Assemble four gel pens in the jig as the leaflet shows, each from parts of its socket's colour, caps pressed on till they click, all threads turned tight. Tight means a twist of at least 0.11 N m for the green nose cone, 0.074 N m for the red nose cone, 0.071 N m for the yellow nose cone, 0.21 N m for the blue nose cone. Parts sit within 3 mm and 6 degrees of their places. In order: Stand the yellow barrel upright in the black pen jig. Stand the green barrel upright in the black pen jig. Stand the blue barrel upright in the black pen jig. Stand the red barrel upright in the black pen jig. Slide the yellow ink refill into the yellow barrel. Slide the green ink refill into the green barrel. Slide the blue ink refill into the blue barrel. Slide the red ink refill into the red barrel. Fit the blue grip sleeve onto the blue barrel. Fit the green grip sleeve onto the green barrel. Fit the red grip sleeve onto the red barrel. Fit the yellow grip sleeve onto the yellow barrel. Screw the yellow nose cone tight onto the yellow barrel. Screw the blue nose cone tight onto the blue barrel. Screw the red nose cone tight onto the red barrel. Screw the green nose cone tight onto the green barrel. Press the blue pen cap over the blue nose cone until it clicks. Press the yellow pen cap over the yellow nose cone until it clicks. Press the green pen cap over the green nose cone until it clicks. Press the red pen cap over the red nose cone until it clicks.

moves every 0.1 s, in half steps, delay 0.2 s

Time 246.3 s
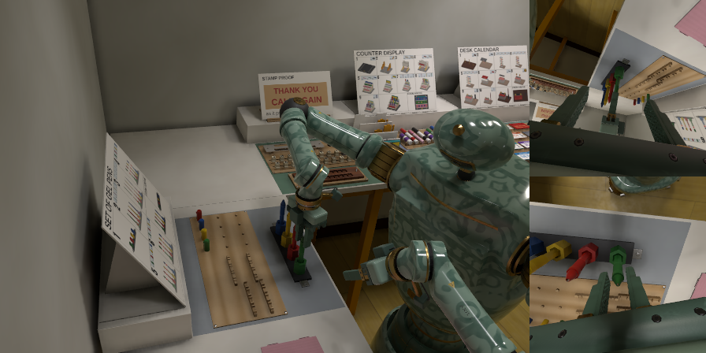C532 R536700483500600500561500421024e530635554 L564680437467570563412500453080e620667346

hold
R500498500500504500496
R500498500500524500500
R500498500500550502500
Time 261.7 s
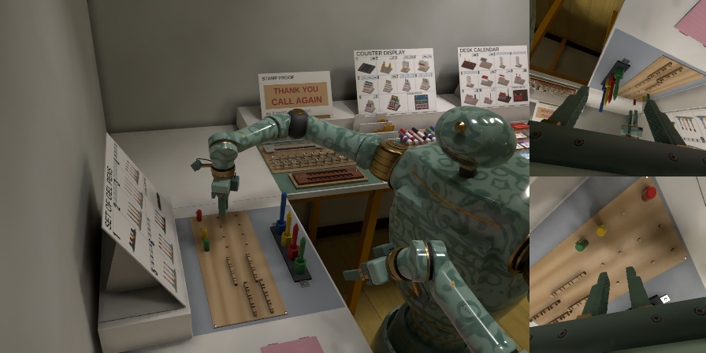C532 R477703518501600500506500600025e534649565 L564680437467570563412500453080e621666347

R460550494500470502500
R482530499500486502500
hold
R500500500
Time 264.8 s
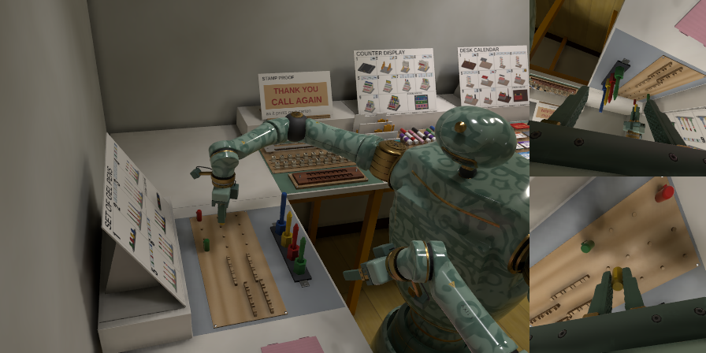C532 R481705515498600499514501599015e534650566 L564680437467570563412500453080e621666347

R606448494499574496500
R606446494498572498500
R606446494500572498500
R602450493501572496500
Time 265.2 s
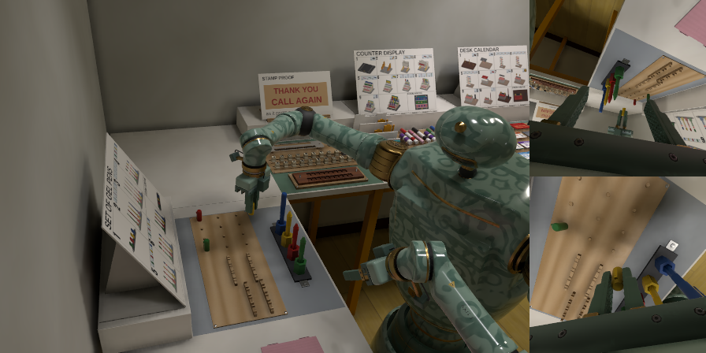C532 R503694513498600500562501578015e542650575 L564680437467570563412500453080e621666347

R590466493501562496500
R574488495501550496500
R543514496498530498500
R516528498
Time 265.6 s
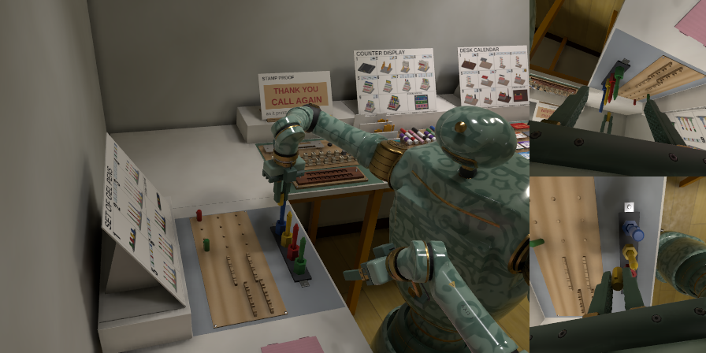C532 R523685512498600500592502540015e546649579 L564680437467570563412500453080e621666347

R504524501
hold
hold
hold
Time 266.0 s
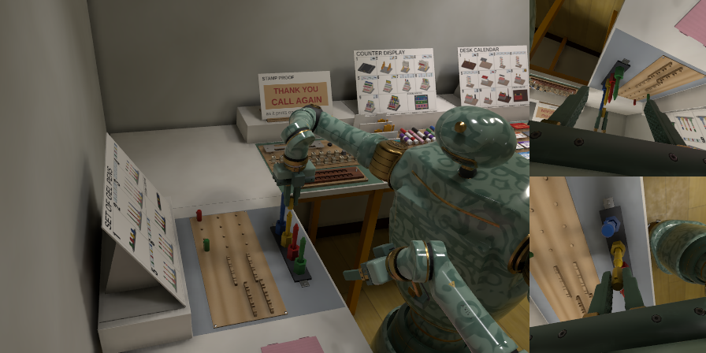C532 R529689512499600500596501527015e547650580 L564680437467570563412500453080e621666347

R500504502502502500500
R500510502
R502518500502502500500
R502522500500502500500
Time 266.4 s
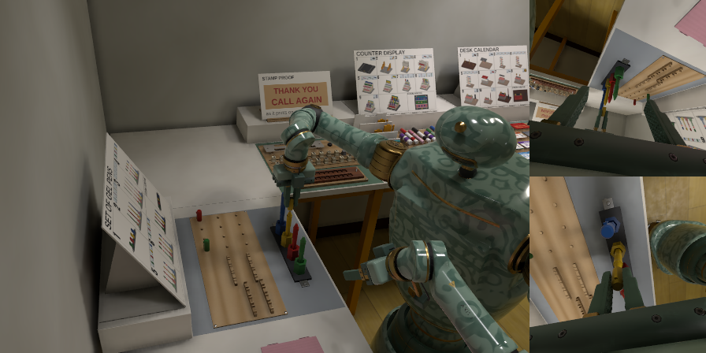C532 R529690512499600500596501526015e547650580 L564680437467570563412500453080e621666347

R502524502
R500520502
R500516500
R500512500
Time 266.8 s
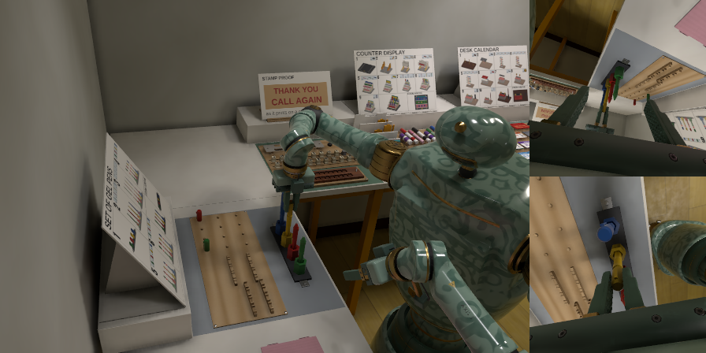C532 R529694512499600501597500526015e548651580 L564680437467570563412500453080e621666347

R500514500
R500516502
hold
hold
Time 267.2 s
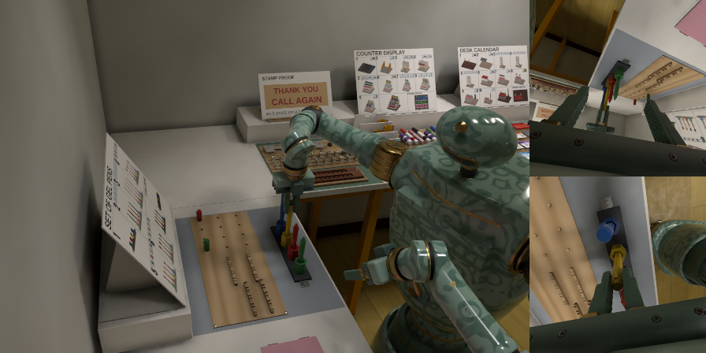C532 R529695512499600501597501526015e548652581 L565680437467570563412500453080e621666347

R500512500
R500506500
R500500500
R500494500
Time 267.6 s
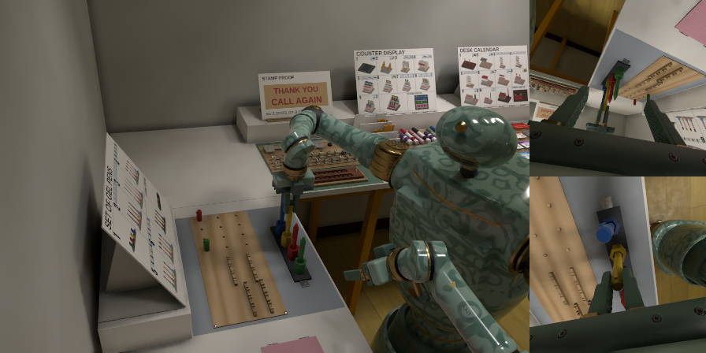C532 R529695512499600501597501526015e548652581 L564680437467570563412500453080e621666347

R500492500
R502492500
R502494500
hold
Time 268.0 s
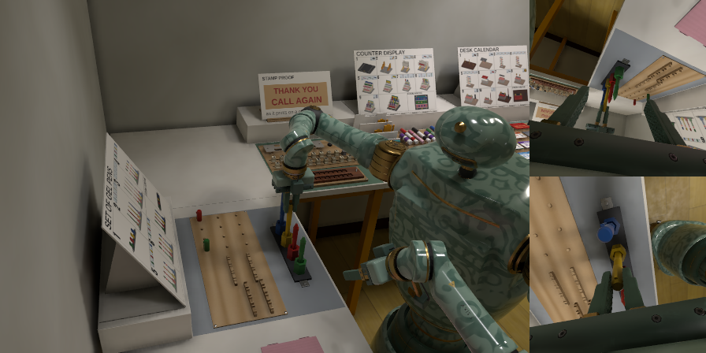C532 R529694512499600501597500526015e548652580 L564680437467570563412500453080e621666347

R500498500
hold
R500500500
R500504500
R502510500500500500510
hold
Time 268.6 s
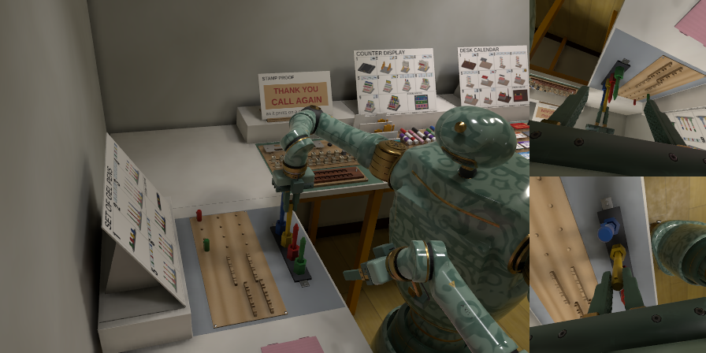C532 R529694512499600501597501526015e548652580 L564680437467570563412500453080e621666347

hold
hold
R500498500
R500486500
R500470500
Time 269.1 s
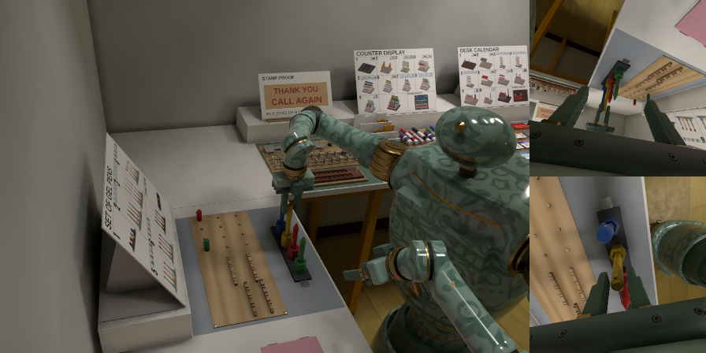C532 R529695512499600501597500526025e548652581 L564680437467570563412500453080e621666347

R500450500
R500436500500498500500
R492440499500492500500
R478456497500484500500
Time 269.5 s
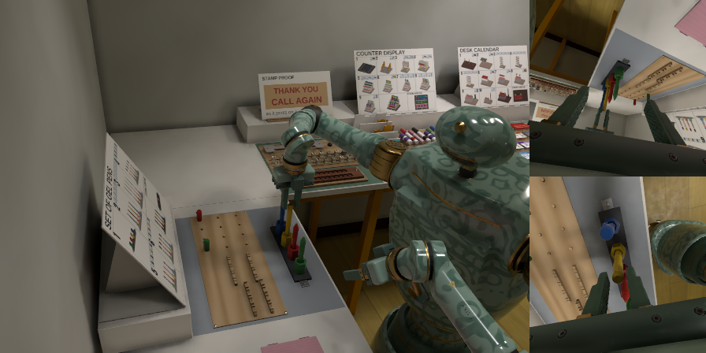C532 R529689512499600501597501526025e547651580 L564680437467570563412500453080e621666347

R460480494500472500500
R445504492500458500500
R429526491500446500500
R415542489500438500500
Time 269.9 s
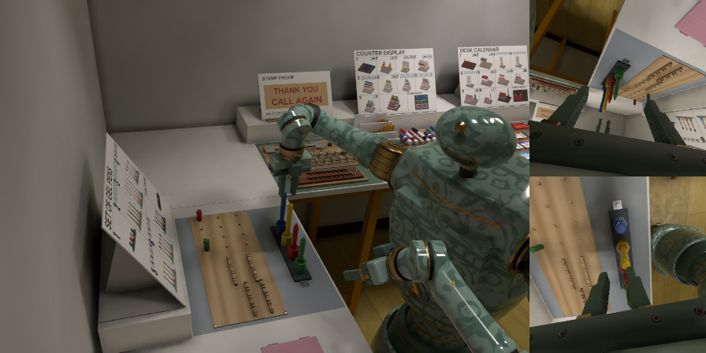C532 R524680511499600500593501537025e544648577 L564680437467570563412500453080e621666347

R409552488500432500500
R407556488500430502500
R407556488499430504500
R407554488500430502500e470498459
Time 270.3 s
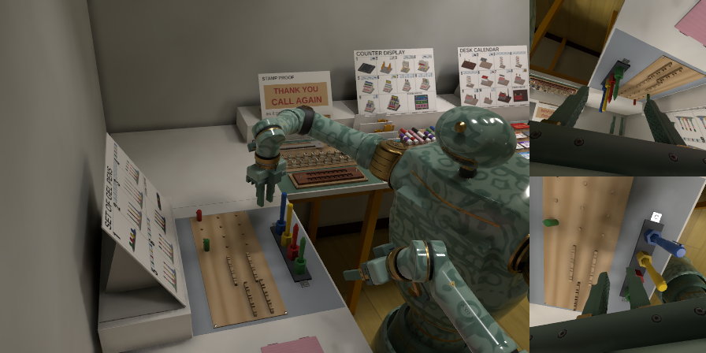C532 R507688509501600500569499572025e539649572 L564680437467570563412500453080e621666347

R405554488500430502500e467502453
R405554488499430504500e466508446
R407556488499430504500
R411554489499434504500
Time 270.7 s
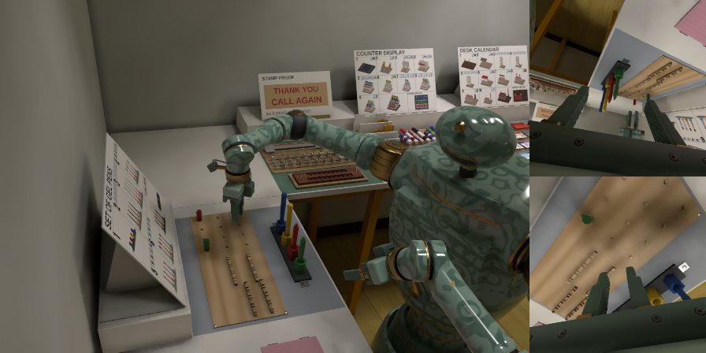C532 R488699506501600500525500597025e532649562 L564680437467570563412500453080e621666347

R434554492500450502500
R460550494500470502500
R482530497499486504500
hold
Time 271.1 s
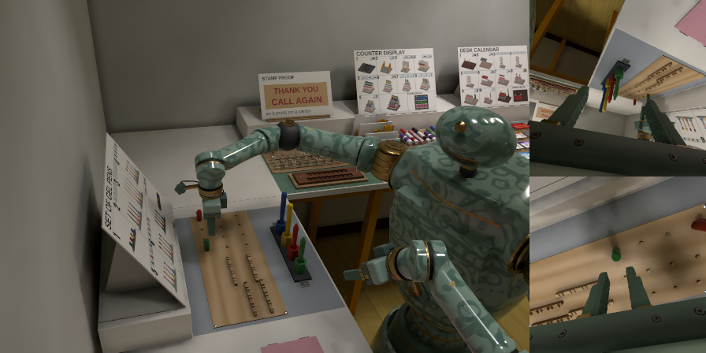C532 R470710504501600500480500598025e526652550 L564680437467570563412500453080e621666347

R500500502
hold
hold
hold
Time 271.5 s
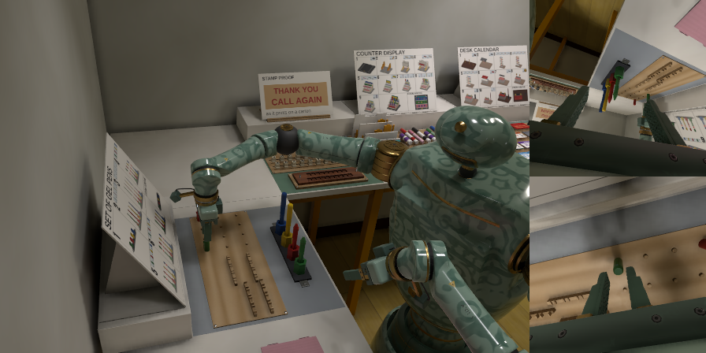C532 R468714503499600500474500597025e525654548 L564680437467570563412500453080e621666347

R502516500
R502532500500500498500
R502540500
R500534500
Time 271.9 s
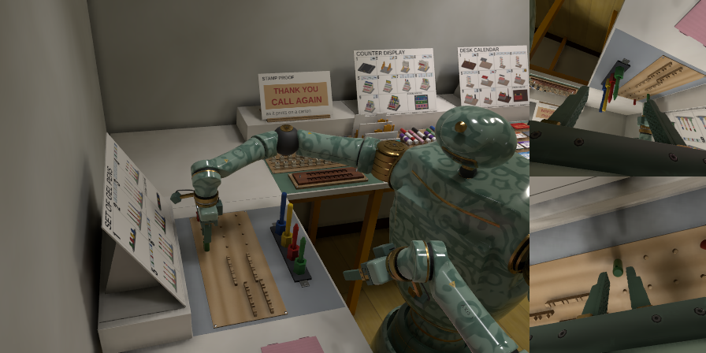C532 R468717504499600500474500597025e525655548 L564680437467570563412500453080e621666347

R502524500
R502514500
hold
R500500500
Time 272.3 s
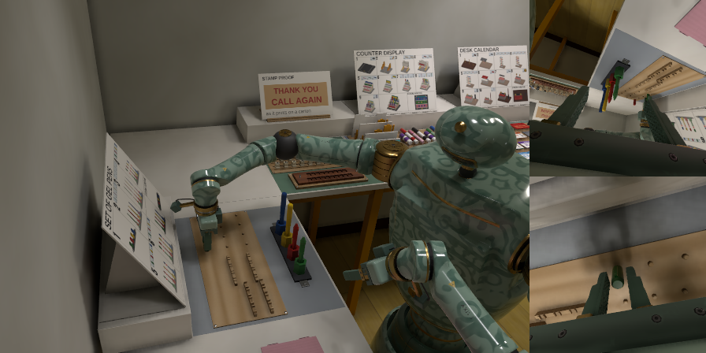C532 R468723504500600500474500597025e525658547 L564680437467570563412500453080e621666347

R500498500498500500475
hold
hold
hold
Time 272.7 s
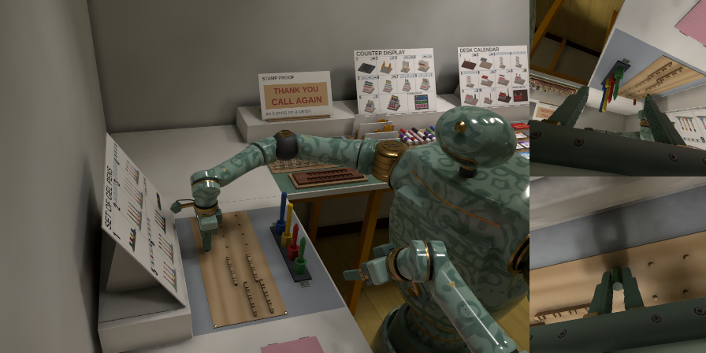C532 R468724504500600500474500597015e525659547 L564680437467570563412500453080e621666347

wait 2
R502486500
R502468498
R511450496500508500500
R526440492502516500500
R553440486502534500500
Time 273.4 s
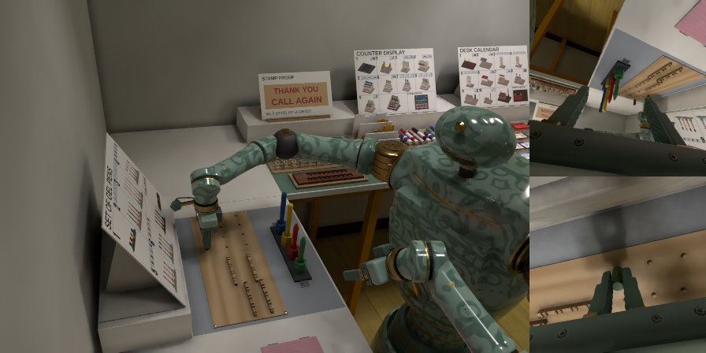C532 R468721503500600499474501597015e525657548 L564680437467570563412500453080e621666347

R578446477500548500500
R591450473500558498500
R597452472500562498500
R598454470500564498500
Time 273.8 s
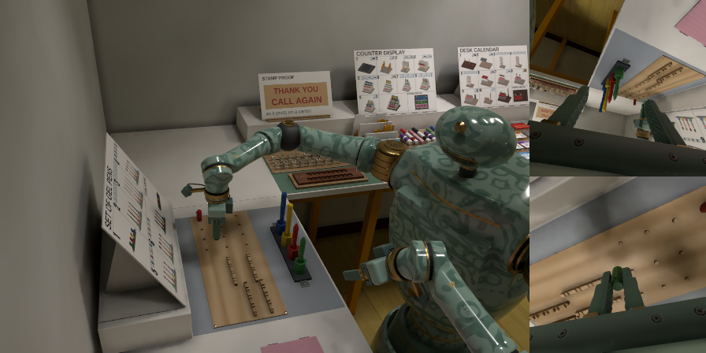C532 R478709500499600500496500600015e527653554 L564680437467570563412500453080e621666347

R600454470498564498500
R600454470499564496500
R600454470501562496500
R600454470500562498500
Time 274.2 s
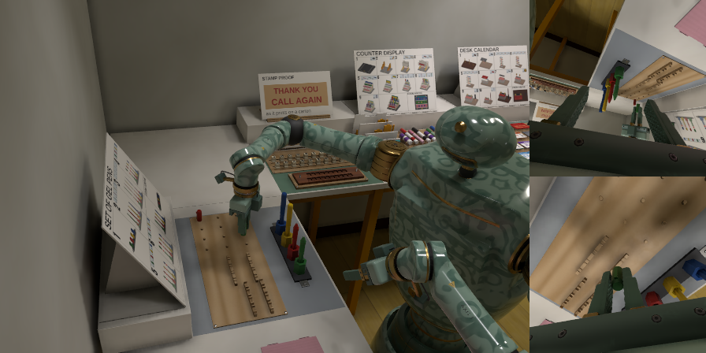C532 R498699494498600500541501591015e530651559 L564680437467570563412500453080e621666347

R600454470500564498500
R600452470500564498500
R596456470500562498500e486482472
R583474474500552498500e486490474
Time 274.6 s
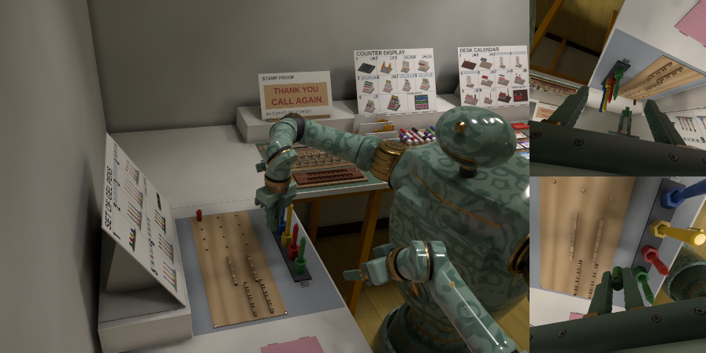C532 R518690489498600500577501564015e530649559 L564680437467570563412500453080e621666347

R563496481499540496500e488506472
R536518489499522496500
R515530496500508498500
R504522499
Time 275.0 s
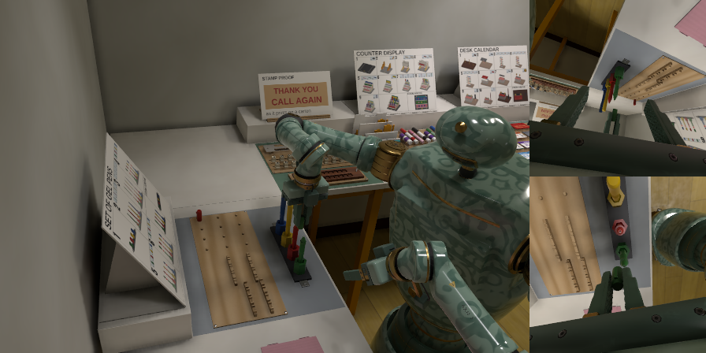C532 R535684483499600500595501531015e527648553 L564680437467570563412500453080e621666347

R502508500
hold
hold
R500504500498502500500
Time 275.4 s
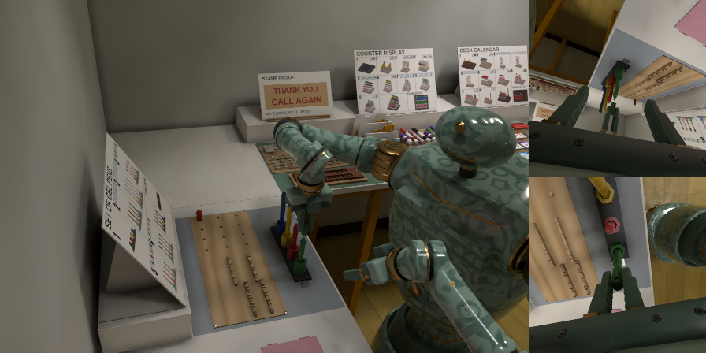C532 R536689483500600500596500528015e527651552 L564680437467570563412500453080e621666347

R500508500
R500516502498502500500
R502524502
R502526500
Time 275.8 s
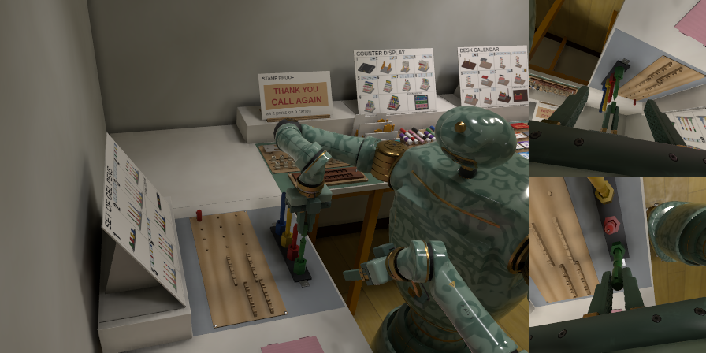C532 R536690483500600499596500527015e527651553 L564680437467570563412500453080e621666347

R502522500
R500518500
R500514500
R500514500
